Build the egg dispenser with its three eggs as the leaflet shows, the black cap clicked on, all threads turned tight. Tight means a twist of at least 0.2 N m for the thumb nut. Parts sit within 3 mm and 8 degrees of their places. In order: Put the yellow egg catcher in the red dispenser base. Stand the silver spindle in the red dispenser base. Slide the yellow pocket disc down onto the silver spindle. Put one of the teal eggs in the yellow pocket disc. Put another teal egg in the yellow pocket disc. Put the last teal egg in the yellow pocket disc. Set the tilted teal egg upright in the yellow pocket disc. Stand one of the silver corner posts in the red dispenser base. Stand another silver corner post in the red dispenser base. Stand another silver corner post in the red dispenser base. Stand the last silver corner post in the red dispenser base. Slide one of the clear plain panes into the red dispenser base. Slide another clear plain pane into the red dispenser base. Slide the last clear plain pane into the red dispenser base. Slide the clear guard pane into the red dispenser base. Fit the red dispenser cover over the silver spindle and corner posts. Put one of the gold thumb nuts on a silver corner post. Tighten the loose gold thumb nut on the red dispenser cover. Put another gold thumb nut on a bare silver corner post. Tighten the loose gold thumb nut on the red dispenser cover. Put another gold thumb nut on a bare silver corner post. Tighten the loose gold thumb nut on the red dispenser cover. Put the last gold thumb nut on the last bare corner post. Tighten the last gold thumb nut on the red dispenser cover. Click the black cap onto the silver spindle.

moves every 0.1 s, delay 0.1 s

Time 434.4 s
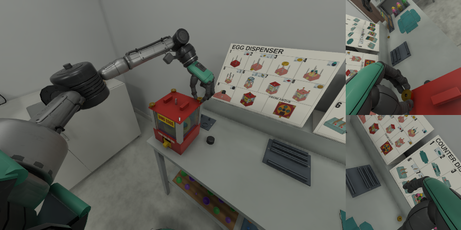C541 R643555274499600499515501599096t515488623i524606624m506606626r490541566l478539560e619537176 L523568357501600502414499550018t516472625i524439625m507438625r490457556l478458551e441533319 E525534

L502500498500545501500t500501500i500499500m500499500
L502500498500504501500t499501500i500499500m500498500
L501500499499466501500t498501499i500498500m500497500e458504503
L498499500499449500500t499500499i500497500m500497500
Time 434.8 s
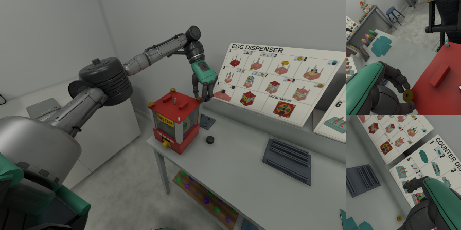C541 R643555274499600499515501599096t515488623i524606624m506606626r490541566l478539560e618537176 L523568356502600503450499586023t517476625i524438625m507437625r490457556l478458551e457531319 E525534

L498499499499446499500t500501499i500497500m500497500
L500499499499445498500e445497493
L501499499499445498500t500499500i500498500r500502502l500501502
L501499500500448499500i500498500m500499500r500501503l500501503
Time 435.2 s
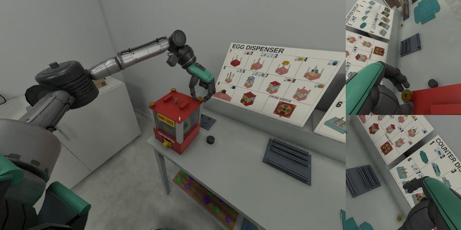C541 R643555274499600499515501599096t515488623i524606624m506606626r490541566l478539560e619537176 L523568356500600502402500518027t516476624i524434625m507434625r490457556l478458551e434532318 E525534

L500499500500450499500r500500505l501502506
L500499500500451498500r500501506
L500500500500450498500l501501504e495482496
L500500500500449499500r500501503l500500502
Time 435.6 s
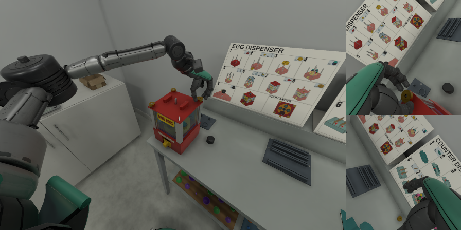C541 R643555274499600499515501599096t515488623i524606624m506606626r490541566l478539560e619537176 L523568356501600501415501448027t516475624i524433625m507433625r490459562l479461556e423527314 E525534

L500499500500447500500t499498500i500501500m500500501r500500503l500500503
L500499501500446500500t499495500i500504500m500504501
L500499501501445500500e539487507
L500499501501445500500t500495500i500505500m500505500
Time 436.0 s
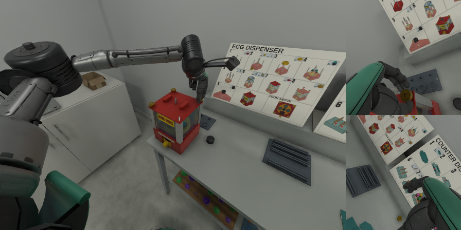C541 R643555274499600499515502599096t515488623i524606624m506606626r490541566l478539560e619537176 L523568357502600501475501403023t515473624i524435625m507435626r490459565l479461560e429521316 E525534

L499499500501448500500t501496499i499500500m499502499
L500500500500481501500t502491497i499502499m499504497r500500498l500500498
L501500500500522502500t503486496i499504498m499506497r500500497e483499498
L499499500500547501500t502489497m500506498l501500497
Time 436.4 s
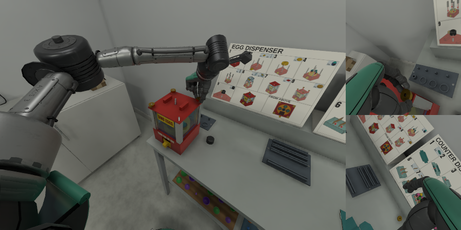C541 R643556274499600499515502599096t515488623i524606624m506606626r490541566l478539560e618537176 L522568357501600501519501402019t514471624i523437625m506436625r490459565l479461559e443519318 E525534

L499499500501553501500t501491498i500502500m500504499r500500497
L501499501501554501500t500490497i499503499r500500497l501499497
L502499500500554501500t499489497i499505499m500505498e470510493
L502500500500553500500t499488497r500500497l500500498
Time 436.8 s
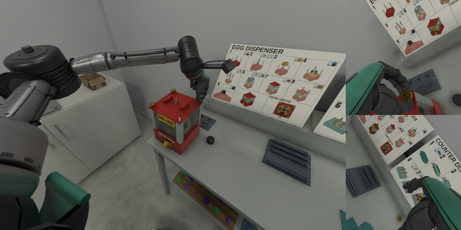C541 R643555274499600499515501599096t515488623i524606624m506606626r490541566l478539560e619537176 L523569357500600502445501416018t516470624i523437625m506437625r490459561l479460555e428523316 E525534

L501499501500551500500l500500498
L501499501500549500500t499487496r499499497l500500498
L502500500500549500500i499503499l500499498
L502500500500550500500
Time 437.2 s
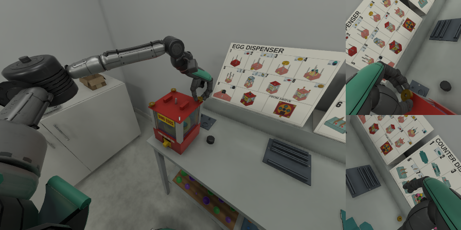C541 R643555274499600499515501599096t515488623i524606624m506606626r490541566l478539560e619537176 L523568356500600502403500475018t516471624i524438625m506437625r490459558l479460553e424527315 E525534

L502500500499552500500e535509510
L503500499499554501500r500499499l500499499
L503500499500555501500
L503500498499555501500t499493498i500502499m500502499
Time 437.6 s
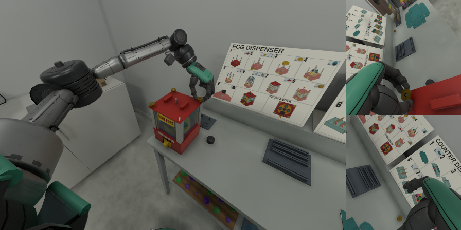C541 R643555274499600499515501599096t515488623i524606624m506606626r490541566l478539560e619537176 L523568356501600503413499549018t516471624i523438625m506438625r490458557l478459552e437531318 E525534

L502499498499555502500t499499500i500501500m500501500r500501501l500501501e571492496
L502499497500545502500t499501500i500499500m500499500
L502498497500524501500t499501500i500498500m500498500
L501499497t499501500i500498500m500497500
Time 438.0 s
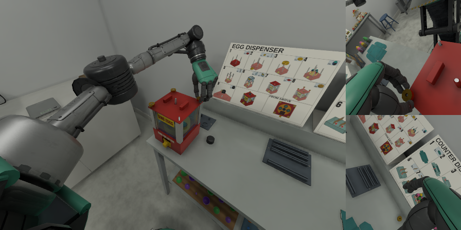C541 R643555274499600499515502599096t515488623i524606624m506606626r490541566l478539560e619537176 L523568356502600502459499591021t517473625i524437625m506437625r490459557l478459552e461530318 E525534

hold
Lt500499499
Lt500498499
Lt500497499
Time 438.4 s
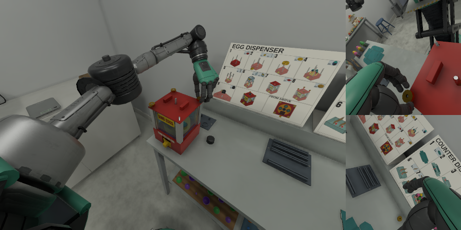C541 R643555274499600499515501599096t515488623i524606624m506606626r490541566l478539560e619537176 L523568356502600502465499594026t515476624i524435625m506435625r490459557l478459552e465529318 E525534

L500500499500500501500
hold
Lt501496499
hold
Lt501496499
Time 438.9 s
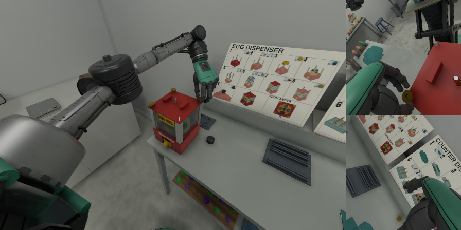C541 R643555274499600499515502599096t515488623i524606624m506606626r490541566l478539560e619537176 L523568356501600502465498594026t515476624i524435625m506435625r490459557l478459552e465529318 E525534

L500499499500498500500t501495499
L501499499500481499500
L501500500500460499500e446506507
L499499500499448499500
L498499499499445498500t502494500
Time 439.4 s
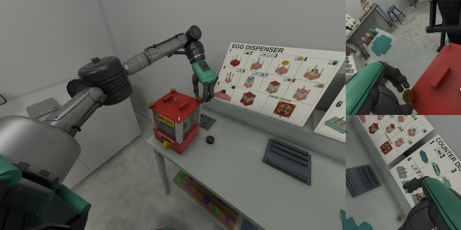C541 R643555274499600499515502599096t515488623i524606624m506606626r490541566l478539560e619537176 L523568356500600503441498580026t515476624i524435625m506435625r490459557l478459552e454531319 E525534

L500499499500445498500e441498493
L501499499500446498500
L501498499500448497500t502496499
L501499499500449497500e470486490
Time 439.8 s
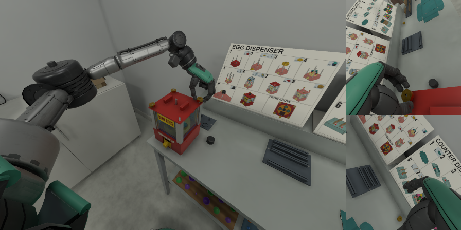C541 R643555274499600499515501599096t515488623i524606624m506606626r490541566l478539560e619537176 L523569357499600502401499514024t515474624i524435625m506435625r490459557l478459552e431531317 E525534

L501499499500450498500
L501499499500451499500
L501499500500450499500
L500499500501447499500t501498500
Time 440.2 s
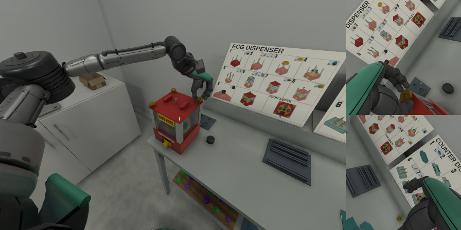C541 R643555274499600499515501599096t515488623i524606624m506606626r490541566l478539560e619537176 L523568356500600501412501452023t516472624i524435625m506435625r490459557l478459552e423524314 E525534

L500499501501446499500t499501500i500504500m501504500r500501509l501502507e526484505
L500498501501445499500t498503500m501499500
L500499501501445499500t498501500i500501500
L499500500500445500500t500495499m500502499r500499501e548492505
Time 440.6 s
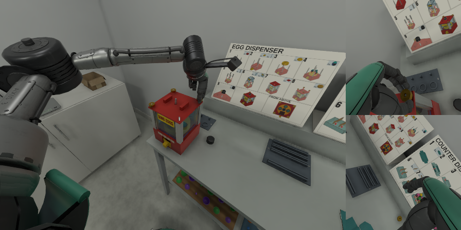C541 R643555274499600499515501599096t515488623i524606624m506606626r490541566l478539560e619537176 L523568356501600501479501402022t516473624i524437625m507435625r490460564l479461558e432519316 E525534

L499499499500469501500t501489498i499502499m499505498r500500497l501499498
L500499500501511501500t501486497i499505498m499507498r500500497
L500499500501542501500t501491498m500506498r500500497l501500497
L499499500501553501500t500490498m500506498r500500497l500500498e458508495
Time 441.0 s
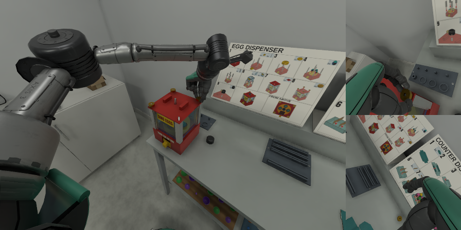C541 R643555274499600499515502599096t515488623i524606624m506606626r490541566l478539560e618537176 L522568356501600501516501401019t515470623i523437625m506435625r490460564l479461558e441517317 E525534

L500499500500554501500t500489497i499505499m500506498l500500498
L501499500500554501500r500500497l500500498
L501499500500553500500l501499498e475511494
L501499500500552499500t499488497r500499497l500499498
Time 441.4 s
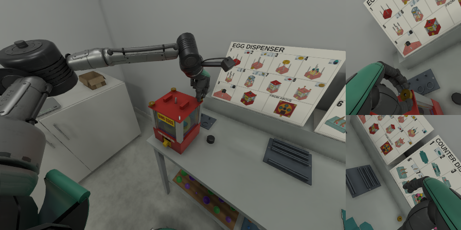C541 R643554274499600499515501599096t515488623i524606624m506606626r490541566l478539560e619537176 L523567356499600501442501418018t516470624i523437625m506436625r490460561l479461555e426521314 E525534

L501499500500550499500
L502500500500549500500i500504499r500499498l500499498
L503500500500550500500
L503500500500552500500
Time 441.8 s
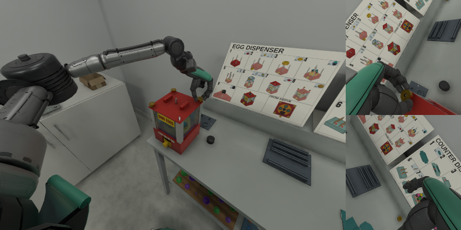C541 R643555274499600499515501599096t515488623i524606624m506606626r490541566l478539560e619537176 L523568356499600502402500478018t516471624i523438625m506437625r490459558l479459553e425527315 E525534

L502500499500553500500t499487496i500503499m500503499r499499499l500499499e541507510
L502500499500554500500
L503500498500555501500t499490497i499502499m500502499r500499499
L503500498499555502500t499498500i499501500m500501500r501500500l500501500
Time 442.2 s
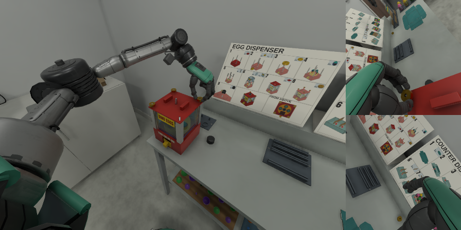C541 R643555274499600499515501599096t515488623i524606624m506606626r490541566l478539560e619537176 L523568356501600503415499552018t516471624i524438625m506437625r490458557l478458551e440531319 E525534

L503499497499545502500t500501500i499500500m500499500r501501501
L503499497500506501500t499501500i500499500r500501501e509496499
L502500499500468500500t499500500i500498500m500497500
L498500500499449500500t499499499i501497500
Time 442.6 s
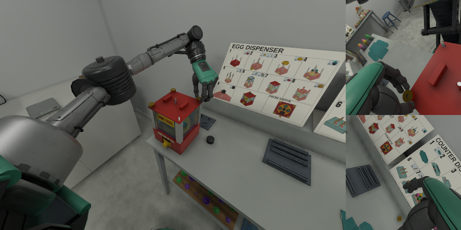C541 R643555274499600499515502599096t515488623i524606624m506606626r490541566l478539560e619537176 L523568356502600502456499590023t518475625i523438625m506437625r491459557l478459551e458530319 E525534

L498500499499446499500t500498499e439500497
L500499499500445498500i500499500
L501498499500446498500
L501499499499448498500e465487490
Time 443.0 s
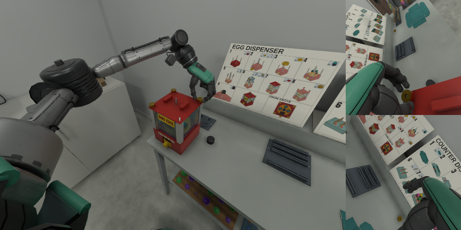C541 R643555274499600499515501599096t515488623i524606624m506606626r490541566l478539560e619537176 L523568356500600503404499530025t516475624i524435625m506435625r490459557l478459551e434530318 E525534

L500499500499449498500t500499500
L500499500500451498500
L500499500500452499500
L500499500500451499500l501500501
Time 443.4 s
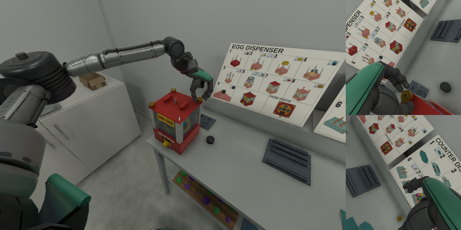C541 R643555274499600499515501599096t515488623i524606624m506606626r490541566l478539560e619537176 L523568356501600501410501457025t516475624i523435625m506434625r490459557l478459551e423525314 E525534

L500499500500448499500t499500501i500498501m501499501r500501504l501501504e517484503
L500499501501446500500t499496501i500503501m501503501r500501509l501502508
L500499501501446500500t499495500m500499500
L499499501500445500500t500497500i500501500m500501500e545489506
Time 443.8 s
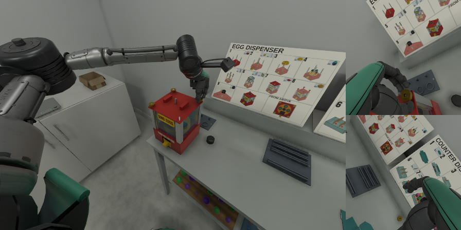C541 R643555274499600499515502599096t515488623i524606624m506606626r490541566l478539560e619537176 L523568356501600501462501407025t515474625i523434626m506434626r491460562l479460555e429519315 E525534

L499499500500445500500t500494498i500501499m500503499r500499500
L499499499501459501500t501489497i499504498m500506498r500500497l500500498
L500500499501480501500t502486495i499506497m500507497
Lt502488496i499507498r500500497l501500497
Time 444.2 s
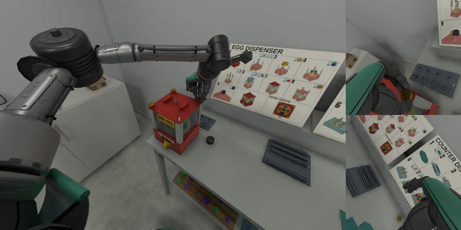C541 R643555274499600499515502599096t515488623i524606624m506606626r490541566l478539560e619537176 L523568356502600502533501405020t515470624i524436625m507434625r490460565l479461559e446516317 E525534

Lt501487496i499507498m499508497r500500497l501499497
hold
L499499500r500500497l500500498
L499499500500505501500l500500498e496497500
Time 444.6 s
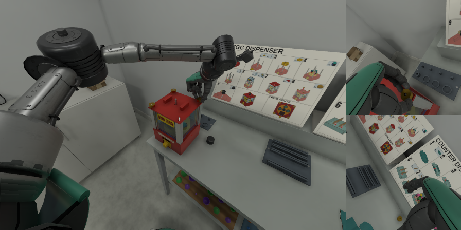C541 R643555274499600499515502599096t515488623i524606624m506606626r490541566l478539560e619537176 L523568356501600502537502407018t515469624i524437625m506435625r491460561l479460555e447516317 E525534

L499499500500524501500r499500497l500500498
L499499500500543501500e462503497
L499500500500552500500r500499498l500499498
L500500500500554500500e457510494
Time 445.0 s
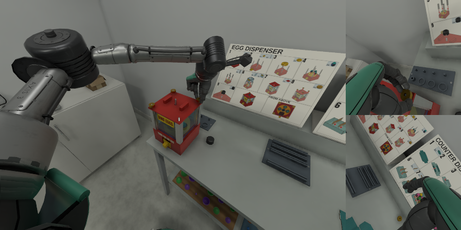C541 R643556274499600499515501599096t515488623i524606624m506606626r490541566l478539560e619537176 L523569357500600502515502401018t516469624i523438625m505436625r490460558l479460553e439517317 E525534

L500499500500555501500
L501499500500554500500r499499499l500499499
L501500500500552500500
L501499501501549499500
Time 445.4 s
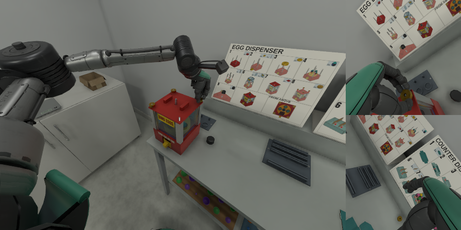C541 R643555274499600499515501599096t515488623i524606624m506606626r490541566l478539560e619537176 L523568356499600501441501419018t516470624i523438625m505436625r491459557l479459552e425522314 E525534

L502499501500548499500t499487496i499504499r500498499e503513503
L502500500500549500500
L502500500500551500500
L503500500500553500500
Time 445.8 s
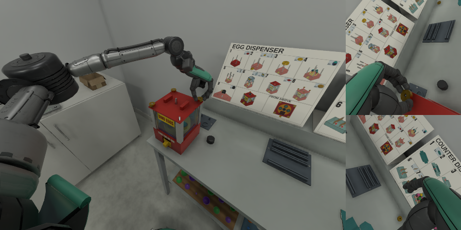C541 R643555274499600499515501599096t515488623i524606624m506606626r490541566l478539560e619537176 L523568356500600502401500487018t516471624i523438625m505437625r490457556l478459551e426527315 E525534

L503500499500554500500e547506510
L503500499500555500500i500504499m501504498
L503499498500555501500t499493499i500502500m500502500
L503500497499555502500t499500500i499500500m500499500
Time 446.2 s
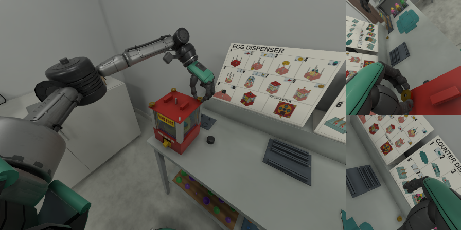C541 R643555274499600499515501599096t515488623i524606624m506606626r490541566l478539560e619537176 L523568356501600503420499560018t516471624i523438625m506438624r490457556l478459551e443530319 E525534

L503500497499528501500t500501500i499499500
L503500498499485500500t500501500i500498500m500497500e482499501
L500499500500456500500t499499499i500497500
L498499500500447499500
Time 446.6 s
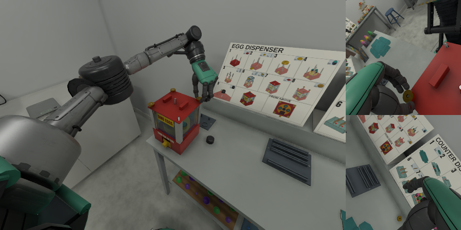C541 R643555274499600499515502599096t515488623i524606624m506606626r490541566l478539560e618537176 L523568356501600502444499583024t517476625i523437625m506436624r490457556l478459551e455530319 E525534

L499499499500445498500t501497499i500499500e440498495
L501499499500445498500
L501499499500447498500
L501499500500449497500e468485489
